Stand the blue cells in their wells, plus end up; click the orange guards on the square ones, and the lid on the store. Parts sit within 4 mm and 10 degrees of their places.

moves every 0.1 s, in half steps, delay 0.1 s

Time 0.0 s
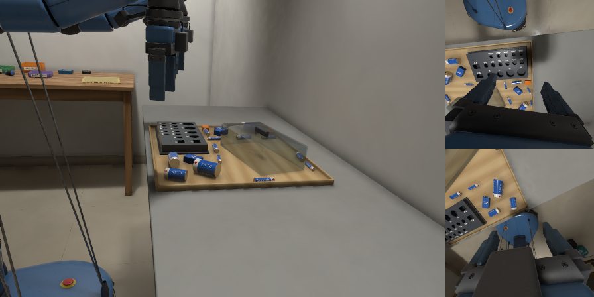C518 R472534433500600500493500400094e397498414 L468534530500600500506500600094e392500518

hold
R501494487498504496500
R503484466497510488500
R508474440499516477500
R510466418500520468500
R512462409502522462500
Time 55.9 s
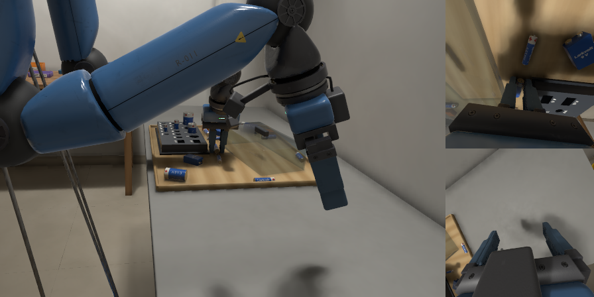C518 R539547362541591508493512401094e443526342 L502581488496596527401499486018e427526450

hold
hold
hold
L500496500499498498500
L499478503498496494500
L495456509495492489500
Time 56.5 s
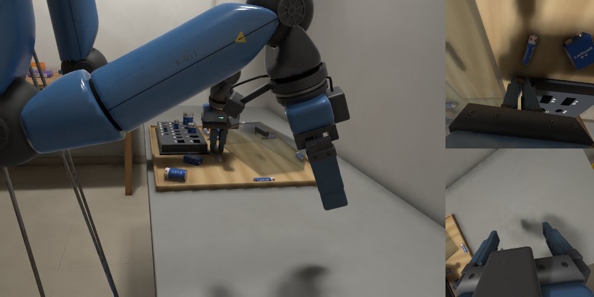C518 R539547362541591508493512401094e443526342 L502581488496596527401500485013e427526450

L488442522486482477500
L480436534476474469500
L471440540471470467500
L467448542469470467500
L466460542465472469500
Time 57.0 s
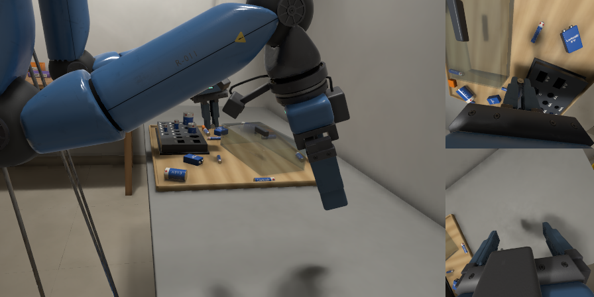C518 R539547362541591508493512401094e443526342 L497566494515598512408518466013e421526449

L466466544465474467500
L464474543463476468500
L464480543463478468500
L466484542460480465500
L465488540459480463500
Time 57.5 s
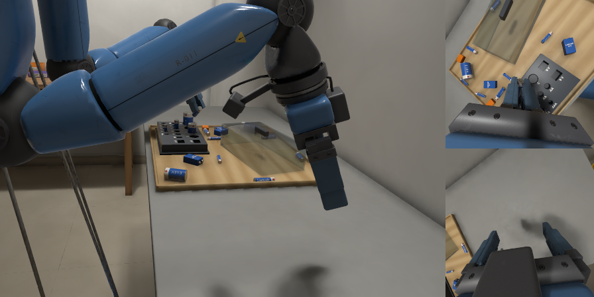C518 R539547362541591508493512401094e443526342 L487557507548586484429527435013e420526449

L463494541458480461500
L460498540455480460500
L460502540455478460500
L460508538456476462500
L459518536457476468500
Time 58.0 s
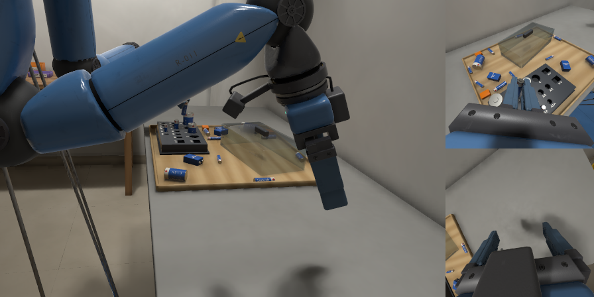C518 R539547362541591508493512401094e443526342 L476556519580550468454518413013e420525457

L462528533462476477500
L474534521472482485500
L487534510486492493500
L494520502496496500500
L499506498
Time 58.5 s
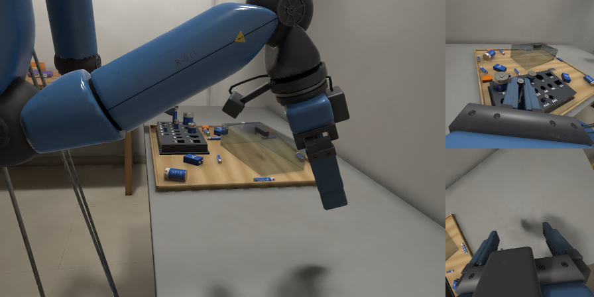C518 R539547362541591508493512401094e443526342 L468564525592527471470501405013e418524465

hold
hold
L500500500
hold
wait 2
L502500499500502500500
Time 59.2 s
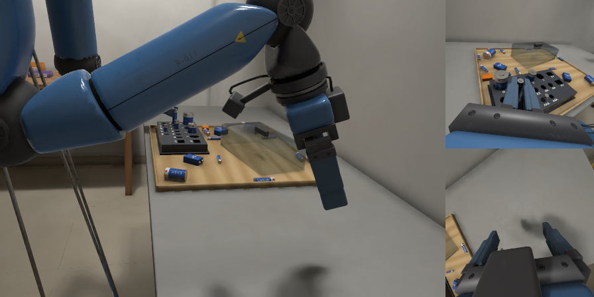C518 R539547362541591508493512401094e443526342 L468565525592528472471500404013e418524465

L503504501
L503508501
L501510502
L501510502
L500510500
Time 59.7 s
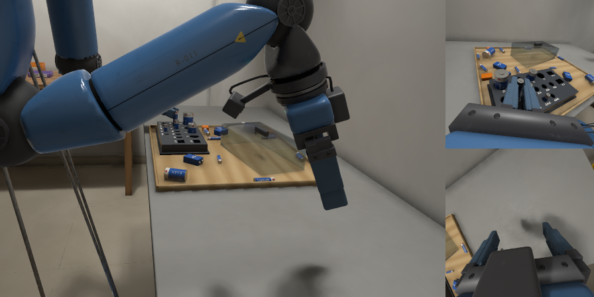C518 R539547362541591508493512401094e443526342 L469566525592527471470500405013e418524466

L499510498
L500510500
L500510500
L500510500
L500512500
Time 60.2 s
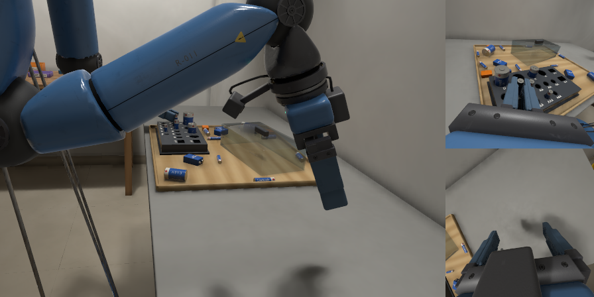C518 R539547362541591508493512401094e443526342 L469569525592528471470500405013e418524468

L500510500
L500506500
hold
hold
L500500500500500500510
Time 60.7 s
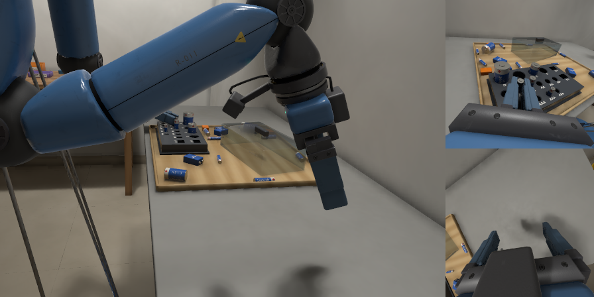C518 R539547362541591508493512401094e443526342 L469571525592528471470500405013e418523469

L499500498500500500506
hold
hold
L500498500
L500494500
L500490500
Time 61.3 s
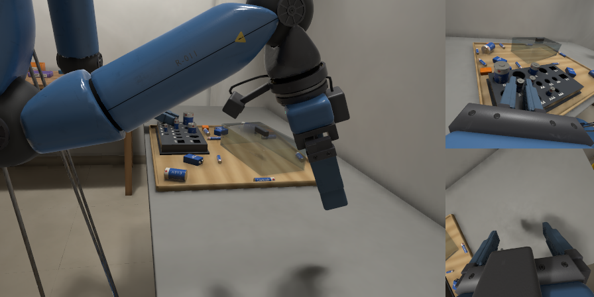C518 R539547362541591508493512401094e443526342 L469571525592528471470500405019e418523468

L500488500
L500488500
L500488500
L500490500
L500490500
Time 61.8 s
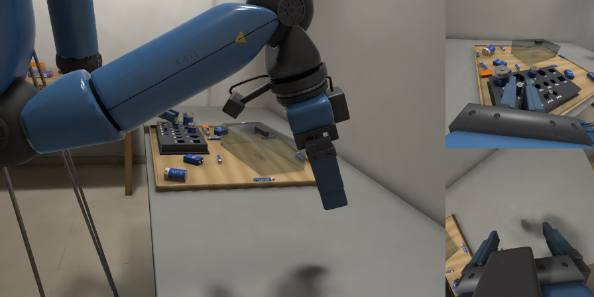C518 R539547362541591508493512401094e443526342 L469568525592528471470500405019e418524467

L500488500
L500488500
L500488500
L500488500
L501488502
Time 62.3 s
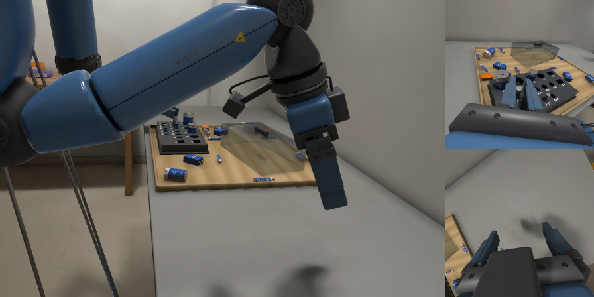C518 R539547362541591508493512401094e443526342 L469566525592528471470500405019e418524466

L503488503499500503500
L506490504500498504500
L509490505500496506500
L511490506501496508500
L515488509502494510500
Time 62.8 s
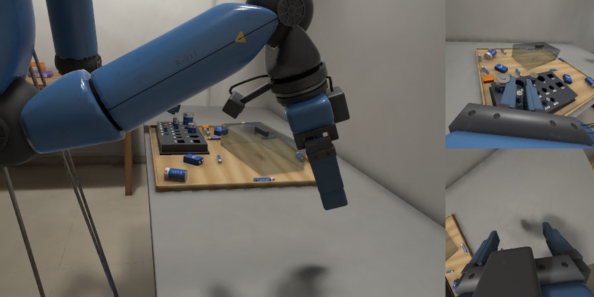C518 R539547362541591508493512401094e443526342 L470562526591531472471499404019e418524465

L517486510501492513500
L530484516498488527500
L546482522495480541500
L556488525495474550500
L556496525493470552500
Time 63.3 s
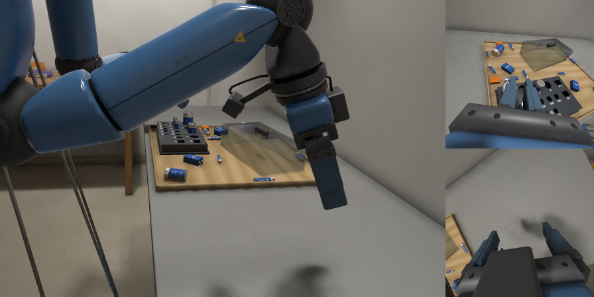C518 R539547362541591508493512401094e443526342 L476559529586546479480494402019e420525462

L553506528492468555500
L547516530492466555500
L543522532495464556500
L539528532495462556500
L536532530495462556500
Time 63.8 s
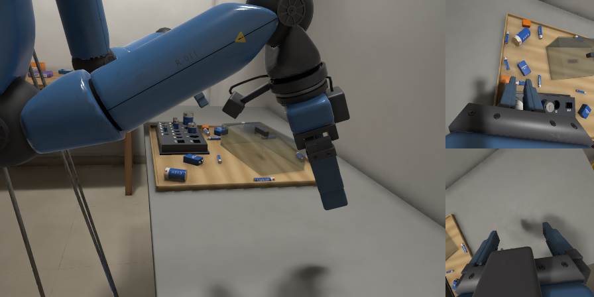C518 R539547362541591508493512401094e443526342 L492561538551586498519486403019e428523468

L533534528497464555500
L529530523496470549500
L526528515493476540500
L518528508494484526500
L509528501496494512500
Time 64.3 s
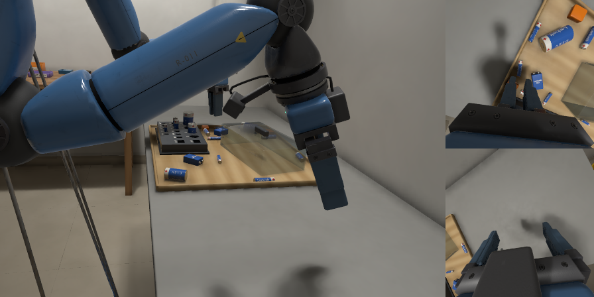C518 R539547362541591508493512401094e443526342 L501570544505600501551498414019e447514482

L502520499499498503500
hold
hold
hold
hold
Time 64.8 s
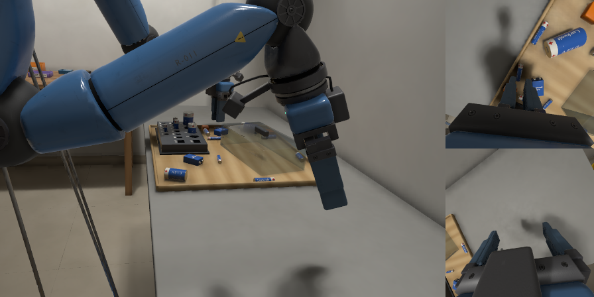C518 R539547362541591508493512401094e443526342 L502574545500600500554500416019e450512484

hold
hold
L500508500500500500497
L498518501500498500500
L498524501
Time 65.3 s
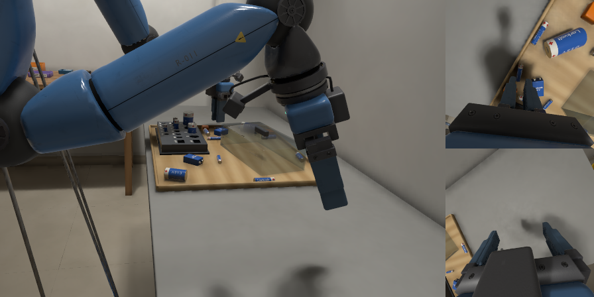C518 R539547362541591508493512401094e443526342 L502575545500600500554500416019e450512484

L500524500
L500522500
L500518500
L500512500
L500506500
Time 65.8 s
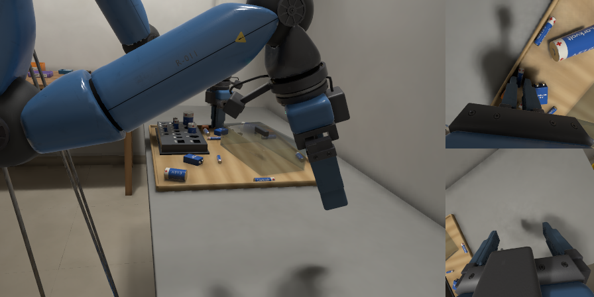C518 R539547362541591508493512401094e443526342 L502581545500600500555500416016e451511485

hold
hold
hold
L500500500500500500484
hold
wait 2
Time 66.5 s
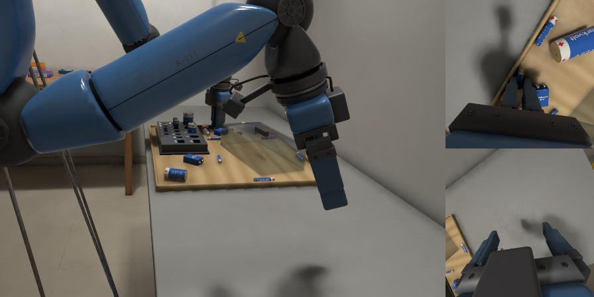C518 R539547362541591508493512401094e443526342 L502582545500600500555500416010e451511485

hold
hold
L500490500502502499500
L502476499504506498500
L507470495504520498500
L512472493506540500500
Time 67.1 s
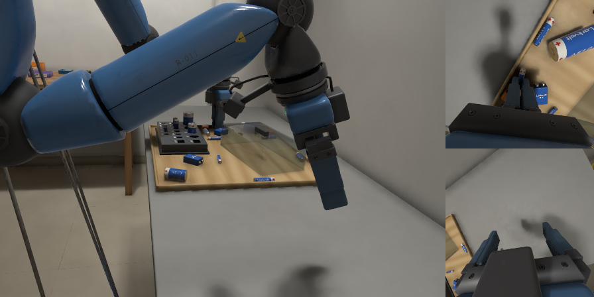C518 R539547362541591508493512401094e443526342 L502581545500600501554500416009e450512484

L516476491508556499500
L517480489506564500500
L516482487505566502500
L516484487505568502500
L516488487503568503500
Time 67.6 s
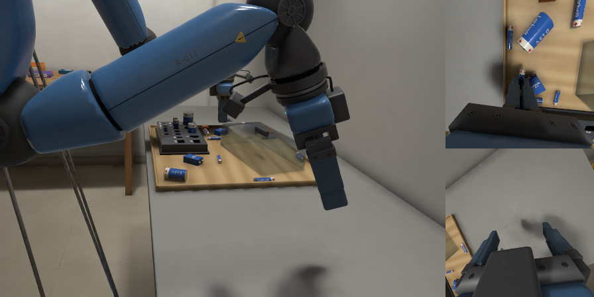C518 R539547362541591508493512401094e443526342 L506574542503600506504506400009e450514480

L514492486502568504500
L514494488502568504500
L513496488502568504500
L513498488500568504500
L513502488500568504500
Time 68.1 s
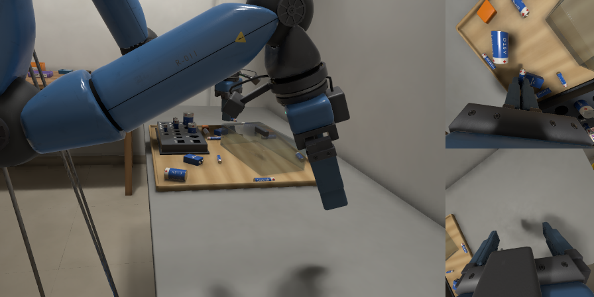C518 R539547362541591508493512401094e443526342 L510572539504600507442507419009e451514479

L513504490500568504500
L513506490498568505500
L512508493497568503500
L513510495497568503500
L514512498499568503500
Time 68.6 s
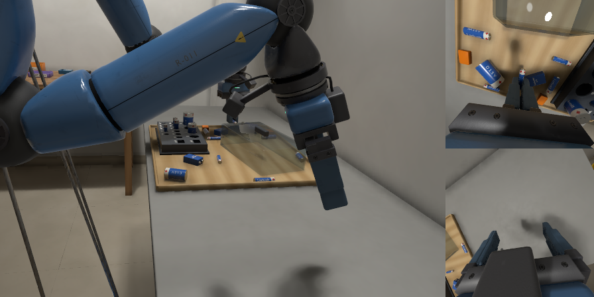C518 R539547362541591508493512401094e443526342 L514573536502600503407504464009e454512480

L517514499499568503500
L517518499499566503500
L518520501499562503500
L514524503499548503500
L510526502500528500500
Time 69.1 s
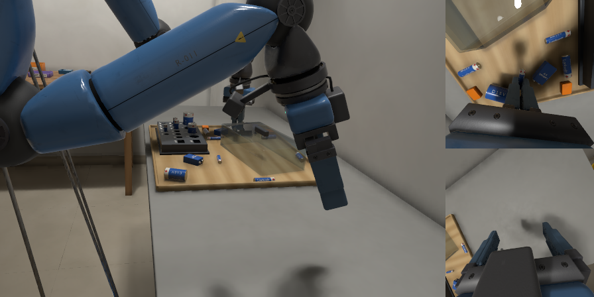C518 R539547362541591508493512401094e443526342 L518577536501600501404501527009e459508483

L505522502500514500500
hold
hold
hold
hold
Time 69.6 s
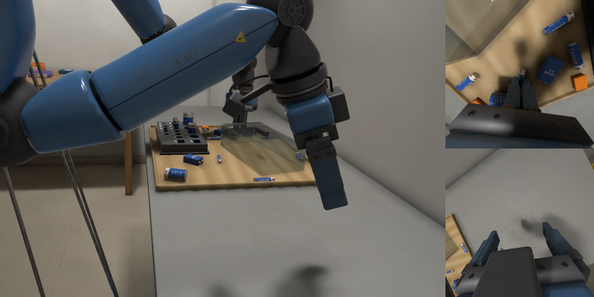C518 R539547362541591508493512401094e443526342 L520582536500600500411500545009e461506485

L500500500500500500510
hold
hold
hold
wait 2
L499496498
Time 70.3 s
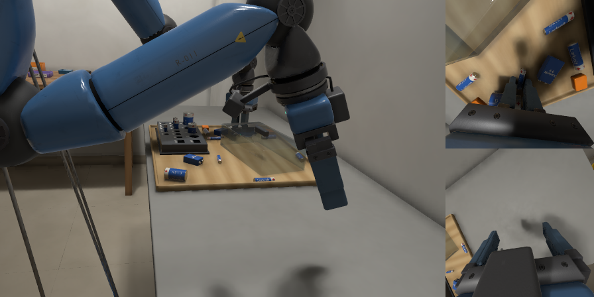C518 R539547362541591508493512401094e443526342 L520582536500600500411500545019e461506485

L499484498
L496470495502500499500
L489462483506500498500
L484460472509500496500
L486468471513500495500
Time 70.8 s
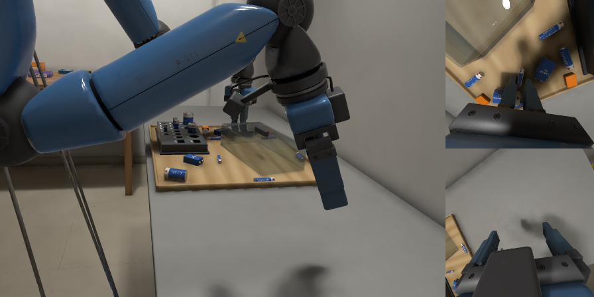C518 R539547362541591508493512401094e443526342 L519575534501600503411500545019e458509481

L488478477516500491500
L495498487512500493500
L498516496
hold
hold
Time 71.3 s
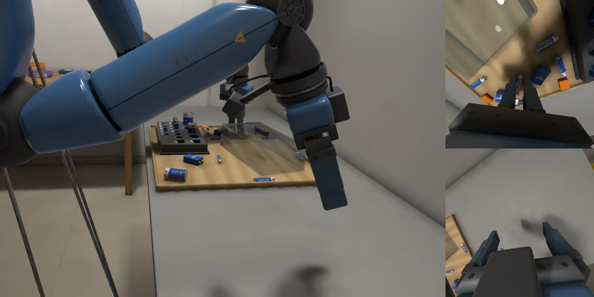C518 R539547362541591508493512401094e443526342 L517574530506599512411500545019e451516473

L500500500
hold
hold
hold
hold
L501508502
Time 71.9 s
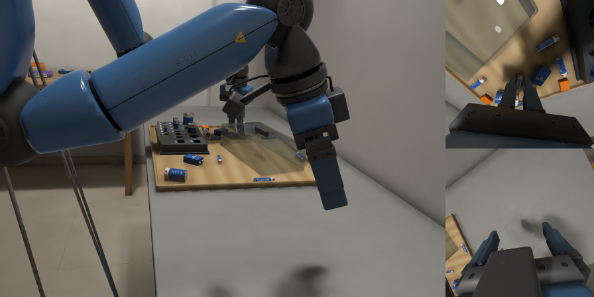C518 R539547362541591508493512401094e443526342 L517574530506599512411500545019e450516473

L499518503500498500500
L499524503
L501524502
L500522500
L500518500
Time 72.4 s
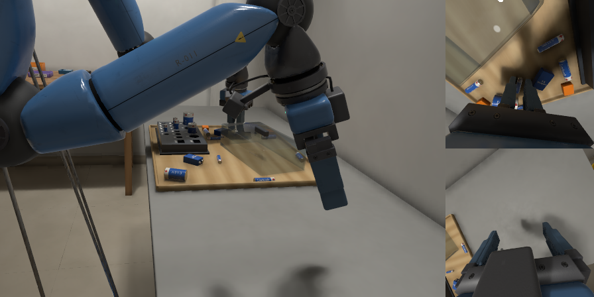C518 R539547362541591508493512401094e443526342 L517579530506599512410500544019e451516473

L500512500
L500506500
hold
hold
hold
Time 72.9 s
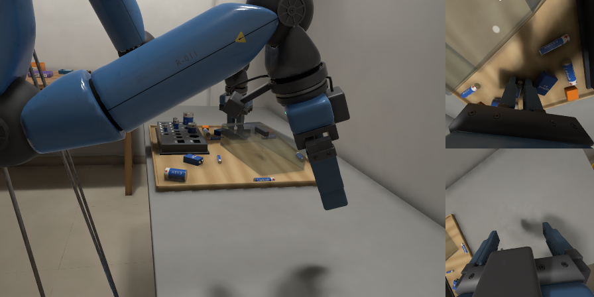C518 R539547362541591508493512401094e443526342 L517582530506599512410500544019e451516473

L500500500500498500481
hold
hold
hold
hold
hold
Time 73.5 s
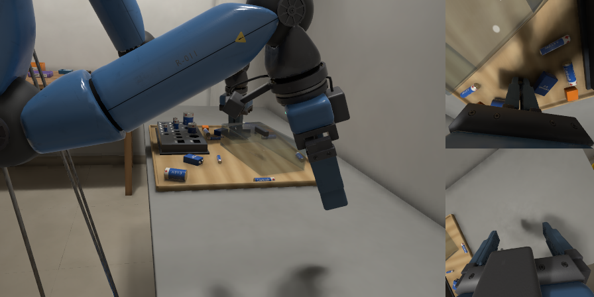C518 R539547362541591508493512401094e443526342 L517582530506599512410500544009e451516473

L497490499499498498500
L493474499497494497500
L481464497490484491500
L469462493480470482500
L459464489470460474500
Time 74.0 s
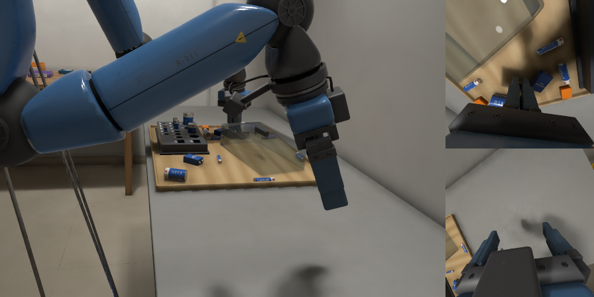C518 R539547362541591508493512401094e443526342 L515577530509599510408504538009e449517473

L452464488464458470500
L449464486460458467500
L450462484460460467500
L450462484460462467500
L448462485460464465500
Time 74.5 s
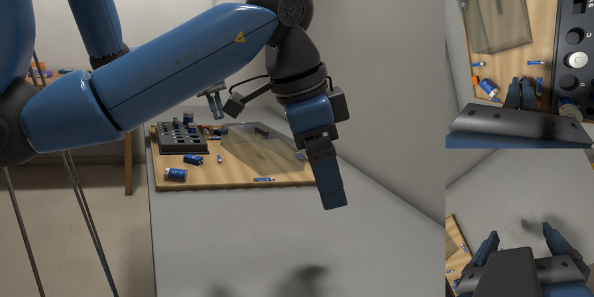C518 R539547362541591508493512401094e443526342 L502567526538591486408537494009e434522469

L444464484457464464500
L442466485458464466500
L443470487456466466500
L441476488454466467500
L441484488453464470500
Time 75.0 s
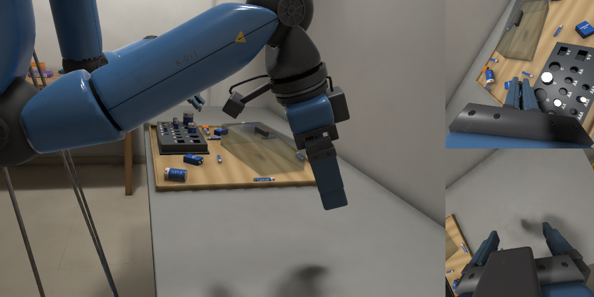C518 R539547362541591508493512401094e443526342 L488558522569567474431552451009e422525461

L441492488452464472500
L441500488451466475500
L443508489449468476500
L447518487448470478500
L453528485447474481500
